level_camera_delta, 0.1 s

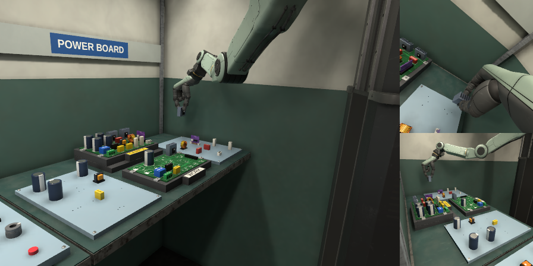R -82 193 1294, 0 100 0, -79 0 61, 4, tips 19 40 149, 22 72 150, 8 54 77, -13 52 68. Camera 370, 1 24 97, 100 -4 0

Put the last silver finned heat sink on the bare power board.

R494499469500500500496t502519494i503482494m500499501r500499500
